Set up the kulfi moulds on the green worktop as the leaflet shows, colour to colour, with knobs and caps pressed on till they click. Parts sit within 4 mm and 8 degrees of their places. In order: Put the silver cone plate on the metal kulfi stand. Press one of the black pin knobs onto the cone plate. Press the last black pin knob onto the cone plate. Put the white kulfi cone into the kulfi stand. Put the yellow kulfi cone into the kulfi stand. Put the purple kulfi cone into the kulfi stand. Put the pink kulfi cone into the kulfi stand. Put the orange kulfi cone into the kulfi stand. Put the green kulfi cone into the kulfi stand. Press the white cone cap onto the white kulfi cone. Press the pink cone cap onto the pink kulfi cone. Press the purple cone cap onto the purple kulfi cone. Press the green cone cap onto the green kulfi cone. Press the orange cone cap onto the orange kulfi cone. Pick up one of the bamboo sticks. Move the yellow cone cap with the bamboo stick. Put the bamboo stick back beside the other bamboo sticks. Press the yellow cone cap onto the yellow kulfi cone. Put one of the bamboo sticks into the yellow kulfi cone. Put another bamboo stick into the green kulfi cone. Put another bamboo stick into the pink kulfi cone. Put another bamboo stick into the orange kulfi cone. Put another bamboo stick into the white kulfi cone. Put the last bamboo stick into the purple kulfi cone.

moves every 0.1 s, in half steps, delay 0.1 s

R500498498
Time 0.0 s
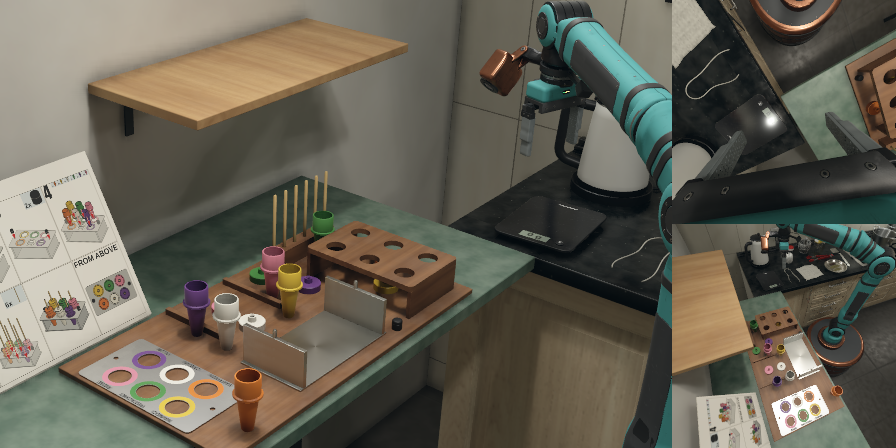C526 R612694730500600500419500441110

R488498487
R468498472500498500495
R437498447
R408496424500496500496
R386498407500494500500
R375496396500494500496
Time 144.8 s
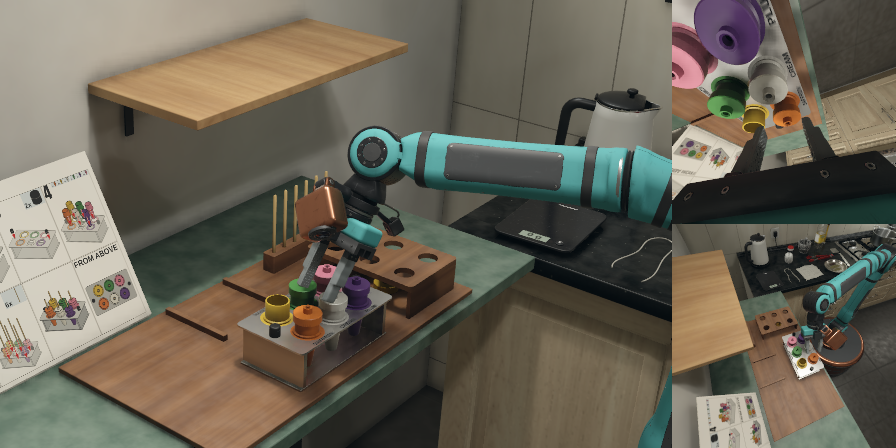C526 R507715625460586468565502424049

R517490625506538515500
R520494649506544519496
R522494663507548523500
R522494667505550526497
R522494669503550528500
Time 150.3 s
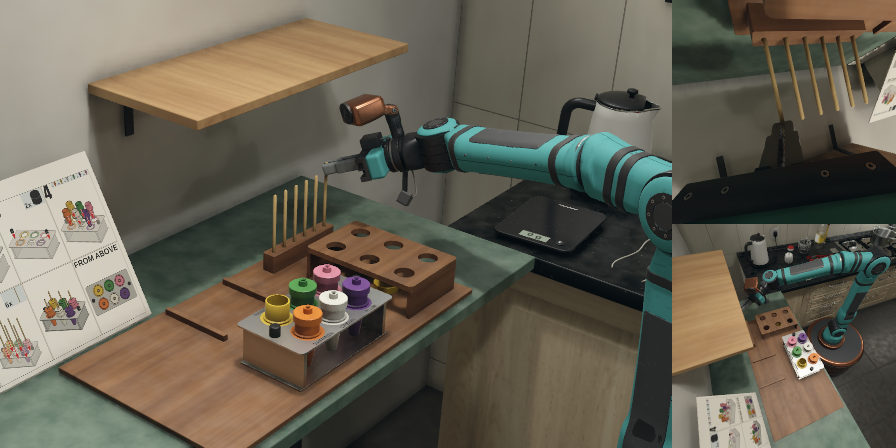C526 R509707735410535528471500404004

R499444492502500498500
R494450468505498487500
R486456437507494475500
R476468400511490458500
R469480375514488446500
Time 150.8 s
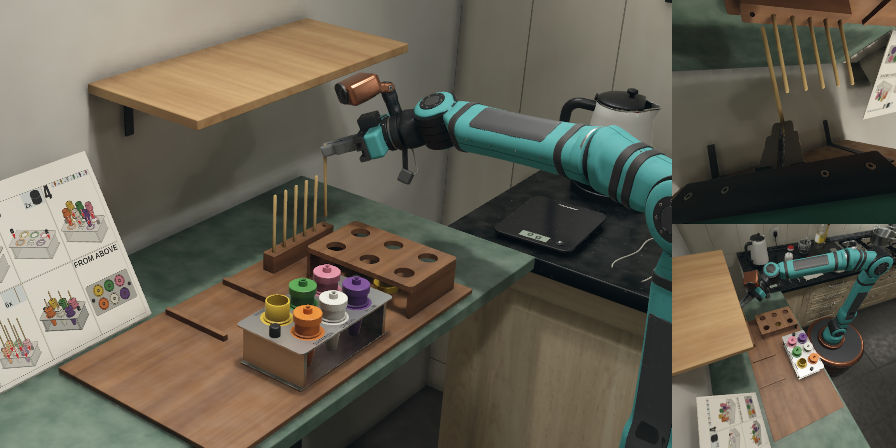C526 R507698727414543527473506404004

R459492358515486438500
R450500353514484436500
R442504354512480436500
R436508355510478436500
R432512357506476437500
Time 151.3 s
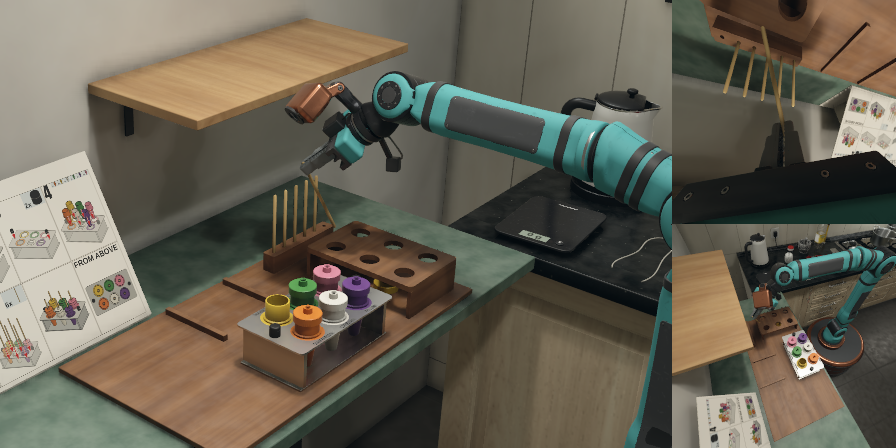C526 R498698702433570525488523403004

R432516357504474435500
R437538365502470431500
R445564376501466425500
R460602404497462424500
R478630434493462424500
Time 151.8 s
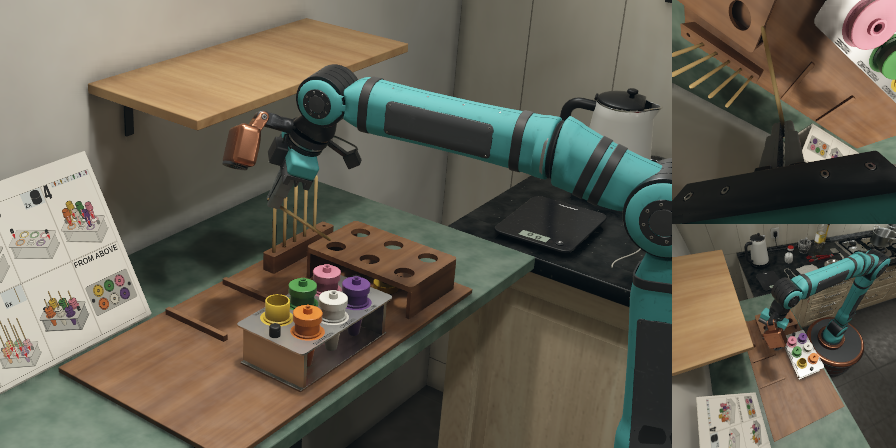C526 R485707674471594518522525406004

R495646460489464429500
R505648477488466435500
R508628485488472447500
R507600491489478459500
R507562493491486473500
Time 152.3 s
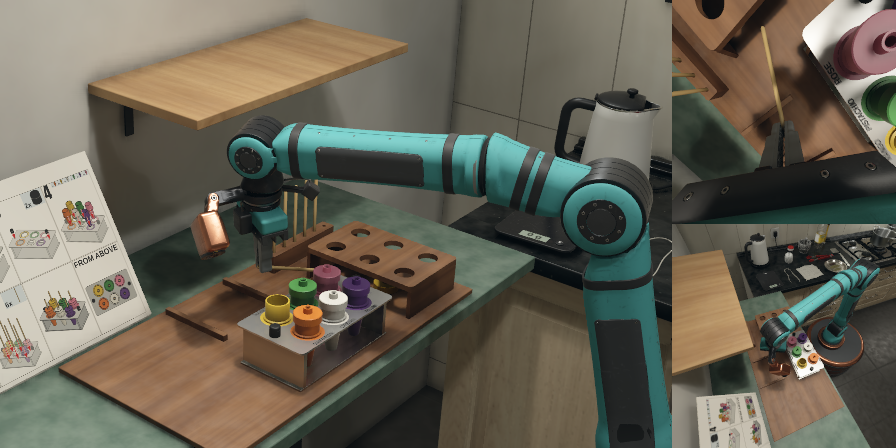C526 R485734668509599511549505413004

R506530497
hold
hold
hold
hold
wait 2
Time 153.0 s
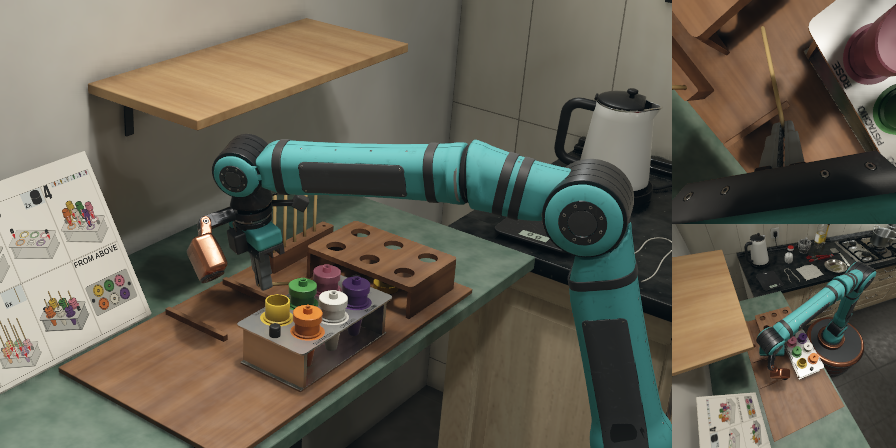C526 R485738668515598509552500414004

hold
R504496502
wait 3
R504498500
hold
hold
R519500508500500502500
R534504518500498502500
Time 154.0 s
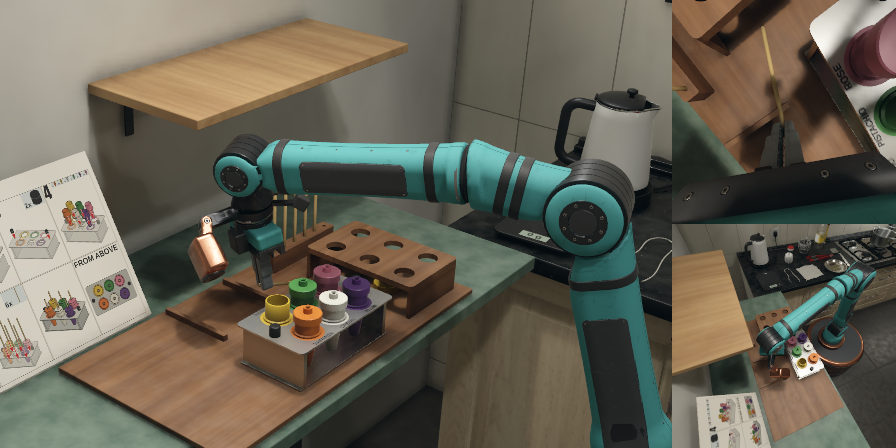C526 R485738668515598509552500414004

R554506530
R563508535
R567510538
R569510538
R571510538
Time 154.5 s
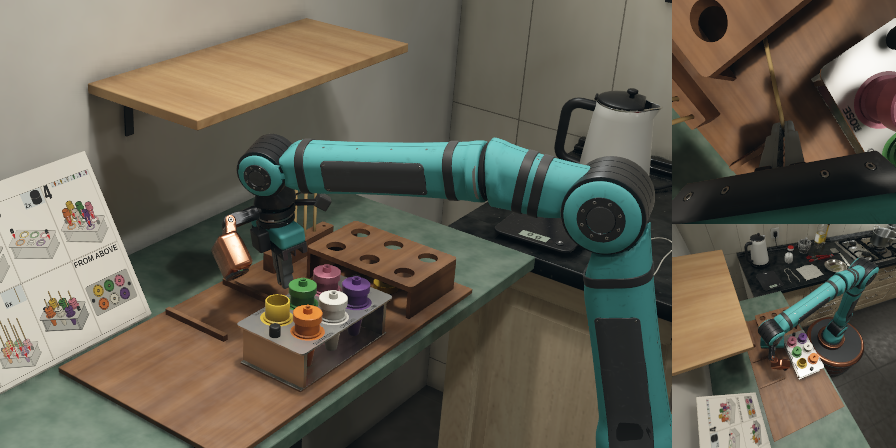C526 R496740675514599509552500415004

R569512538
R560508533
R549508526
R536504514
R529502505
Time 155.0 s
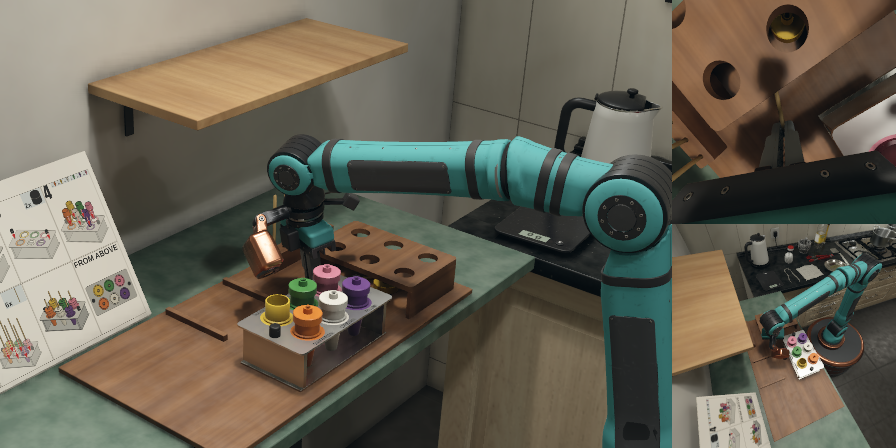C526 R507742681514599509552500415004

R520498500502506500500
R514498500500514502500
R509498505500530500500
R509498507500542500500
R512498501500550500500
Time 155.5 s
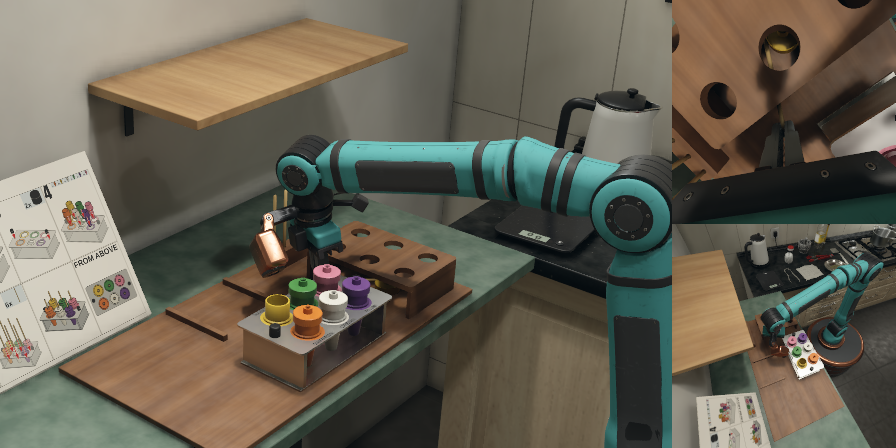C526 R510743682515599507541500409004

R515498490500552500500
R518496484500554502500
R516496484500558502500
R515496488500566500500
R513498492500570500500
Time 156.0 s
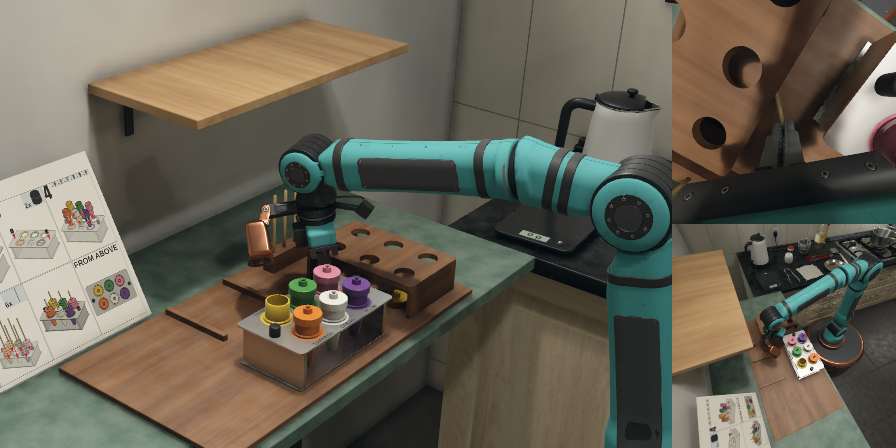C526 R512742680516599501504501400004

R514498496500564500500
R512498501500552500500
R508498501500534500500
hold
R504498503
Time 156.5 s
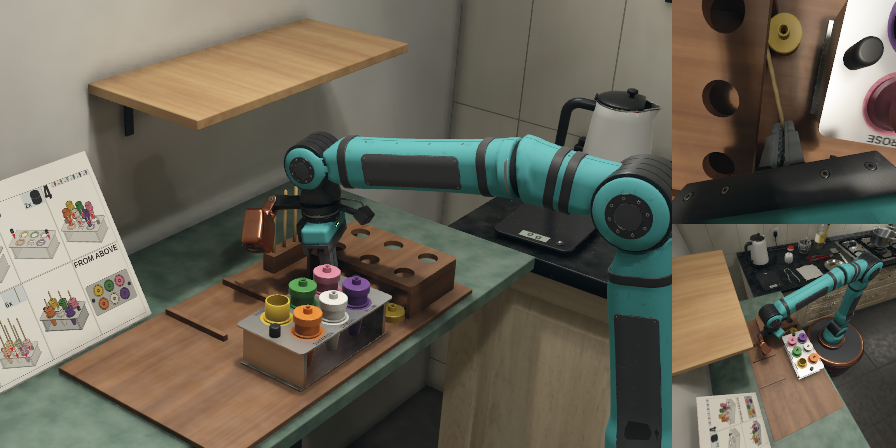C526 R514743680516599496471501404004

hold
R505496505
hold
hold
R504498500
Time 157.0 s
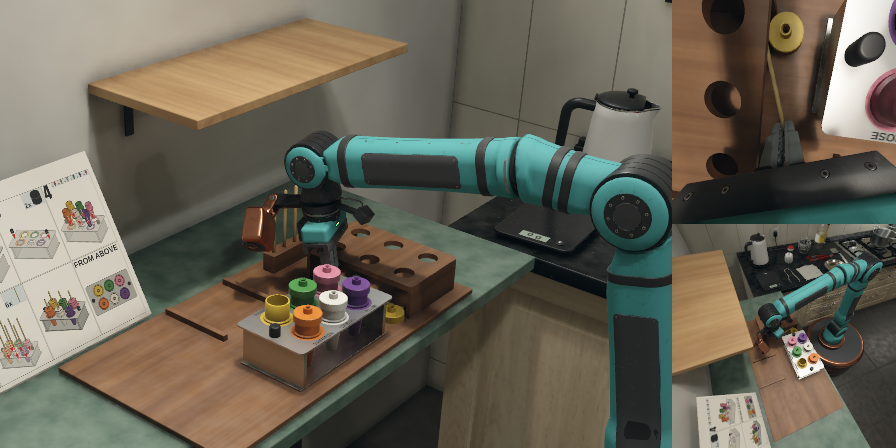C526 R514743680516599496470501405004

hold
hold
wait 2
R479492507
R458488515
R436486522
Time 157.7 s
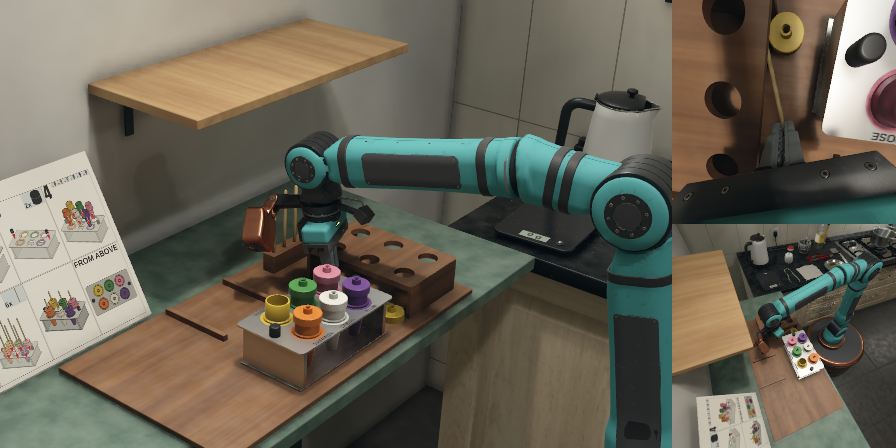C526 R513742681516599496470501405004

R430484524
R436482522500500502500
R446476517501500506500
R468452502506500519500
R492420485510500535500
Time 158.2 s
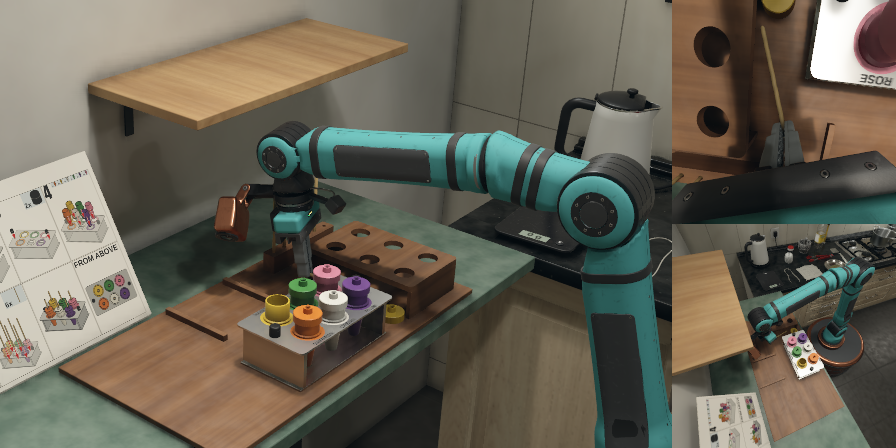C526 R501740685516599496470501405004

R526390467516500550500
R553372453519500560500
R569366451522500566500
R573362457522500568500
R566360494523500570500
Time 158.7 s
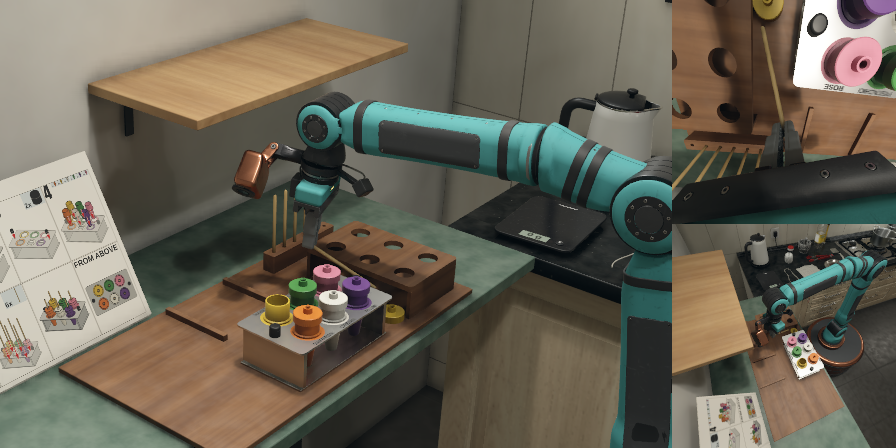C526 R505721679485599505470500405004

R555362538523500572500
R535376588522500568500
R519398625522500562500
R504428649521500556500
R498458663519500554500
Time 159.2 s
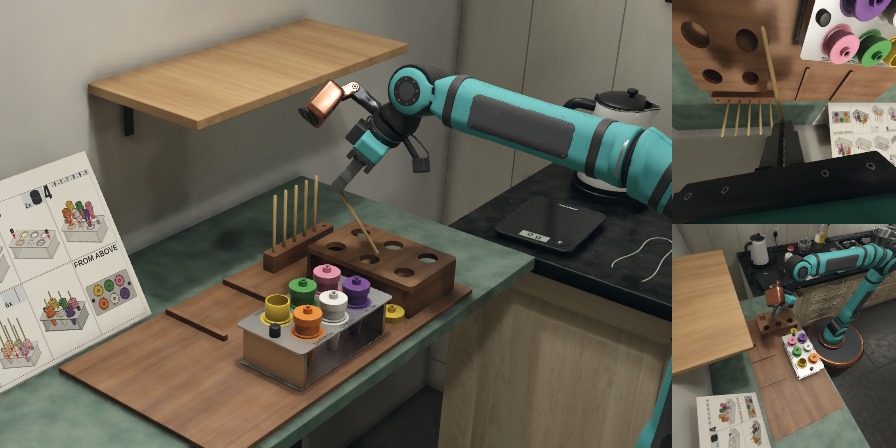C526 R514694690440578518471499404004

R492494664519500554500
R489526662518502552500
R488552653518502548500
R489562640515502544500
R492558618512502537500
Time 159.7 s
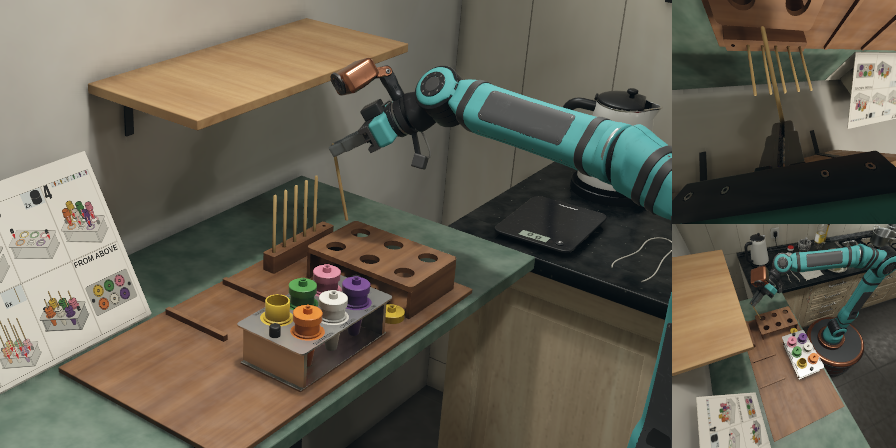C526 R511695721417550525471500404004

R495546591510502529500
R499528557508502517500
R499514528505502509500
hold
R500500500
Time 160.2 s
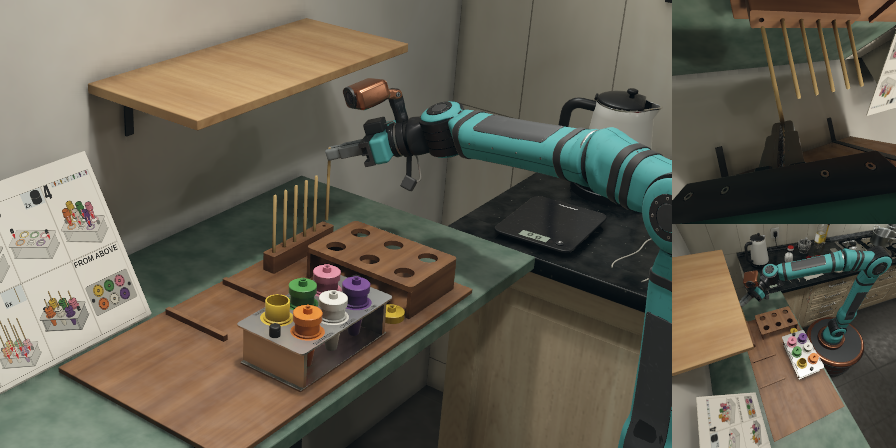C526 R510703735410534528471500404004

hold
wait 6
R500498496
hold
hold
hold
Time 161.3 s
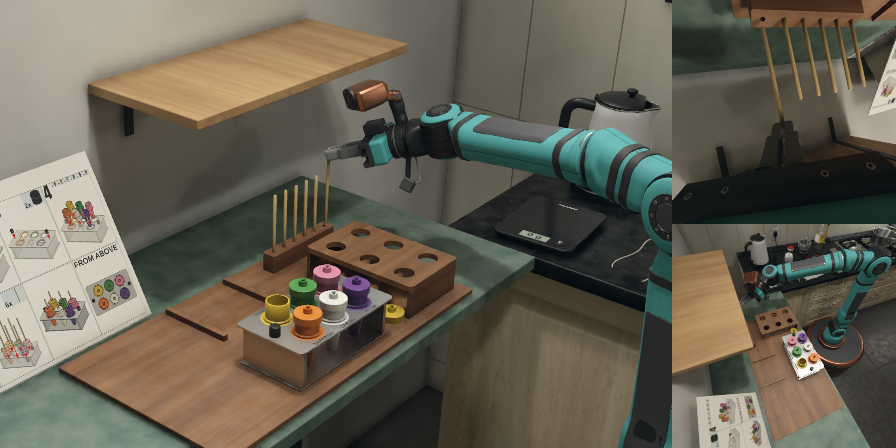C526 R510703735410534528470500404004

R500498498
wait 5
R502502496
R501506494
R499512494
R500514496
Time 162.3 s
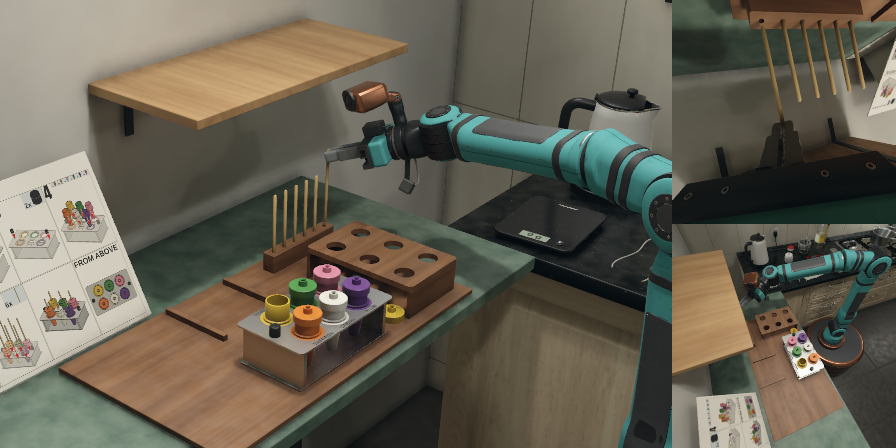C526 R510704735410534528470500404004

R500518498
R502522498
R502532498
R502540498
R502540498
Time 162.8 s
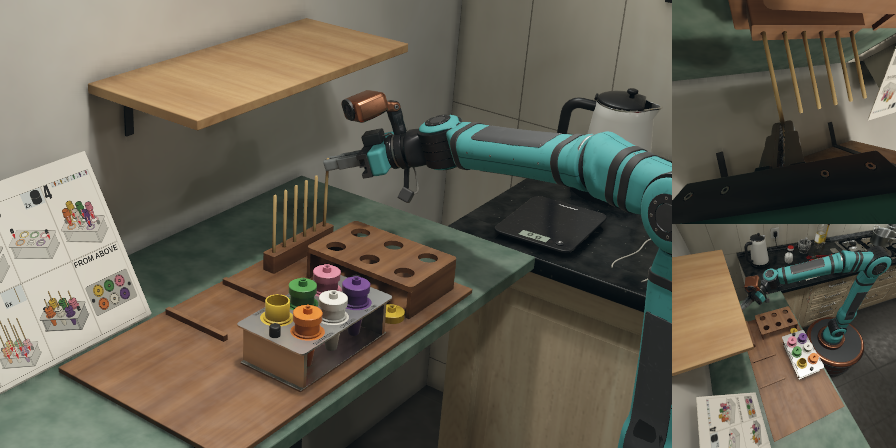C526 R510710735410534528470500405004

R502532498
R502518498
hold
hold
hold
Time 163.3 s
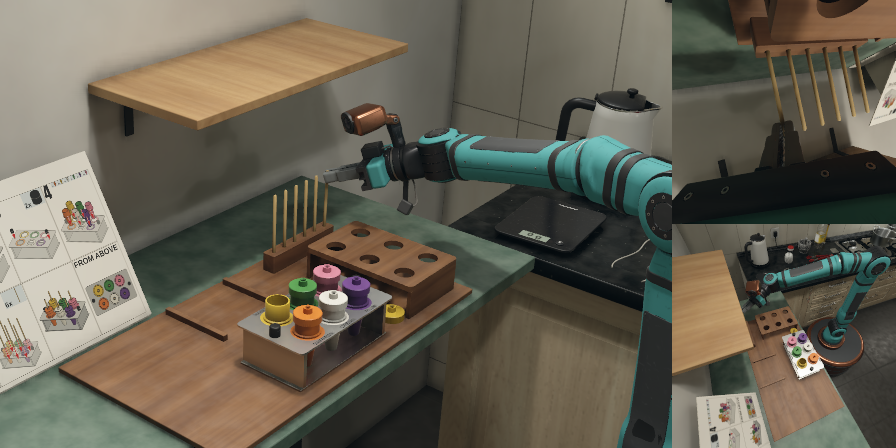C526 R510714735410534528470500405004

R502498498
hold
hold
R502498498500500500514
hold
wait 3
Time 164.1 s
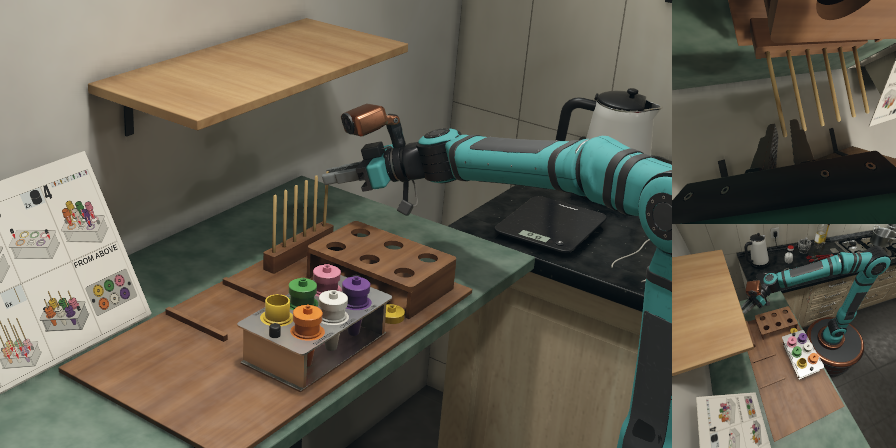C526 R510714735410534528470500405018

hold
hold
R517486494
R533474488
R544466485
R548464480498500500500
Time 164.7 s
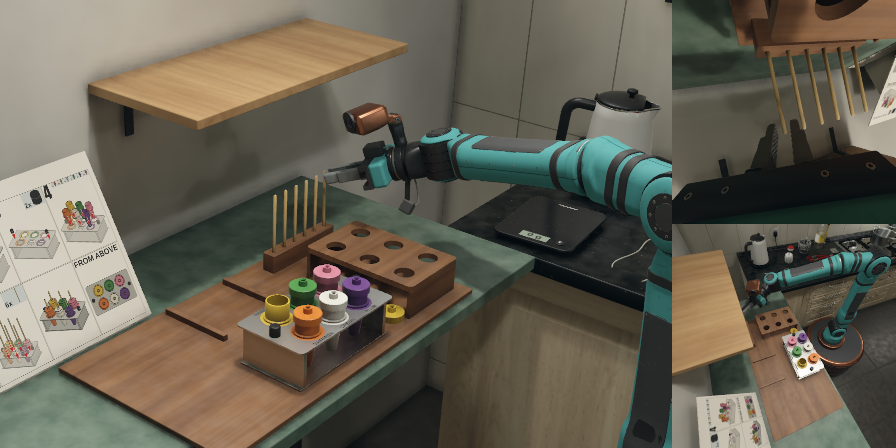C526 R512712734410534528470500404018

R551466474490504497500
R552468462481506494500
R545476456473510491500
R531488456469512490500
R515502456464516488500
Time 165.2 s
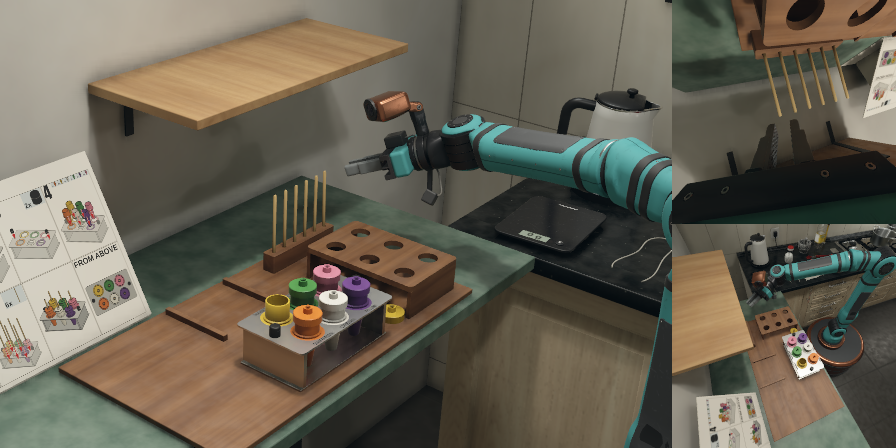C526 R522707728412539527467492406018

R506510453460518487503
R502518435450524484500
R502524417441530481500
R502528401435538478500
R503532391434544474500
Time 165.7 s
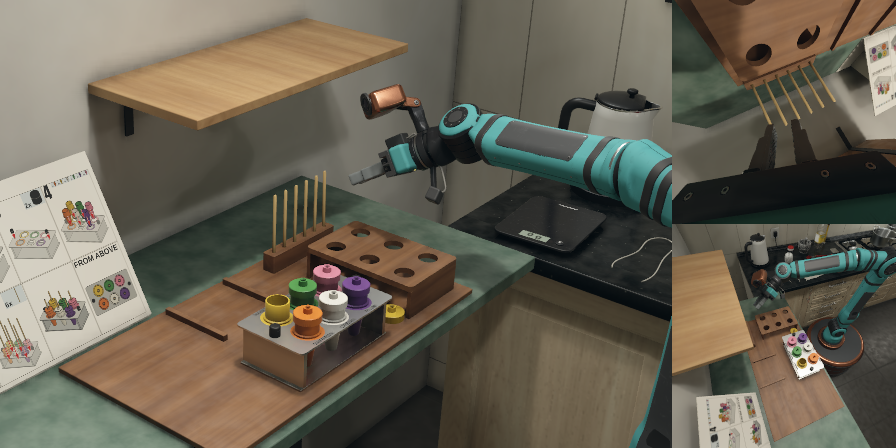C526 R523710716421556524452468419021

R502534385434550472500
R504536381436554469503
R507538376438560469500
R511540376440564467500
R514538385448562468500
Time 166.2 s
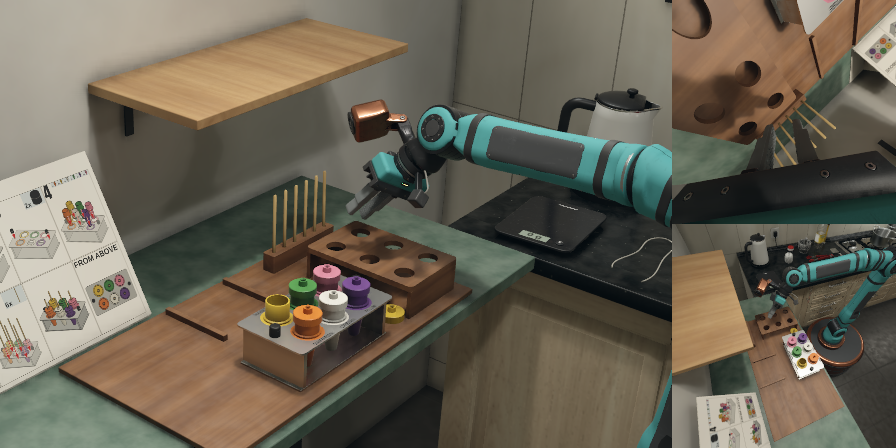C526 R523717696440578519425453454024

R514534400456556471500
R515526420467546476500
R512522436474538481500
R519524437475540479500
R526530432473548475503
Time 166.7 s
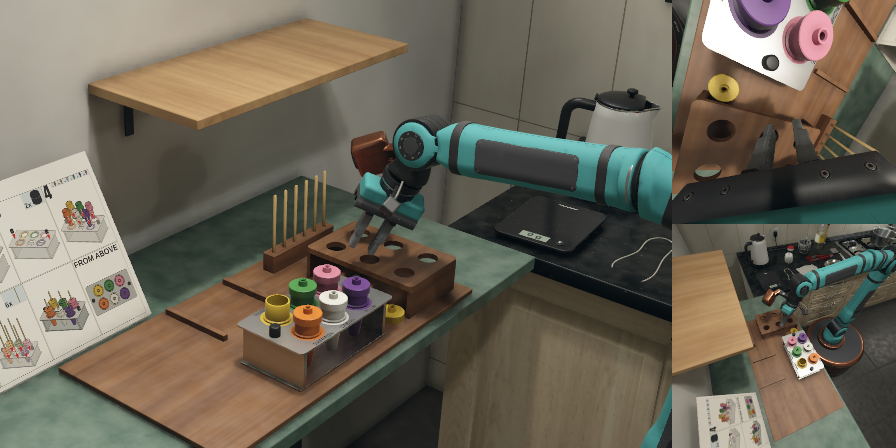C526 R526724676463592512407463501024

R540540429470558467500
R550546432469566463500
R556546447476562465500
R552540464482552470500
R538526481487534479500
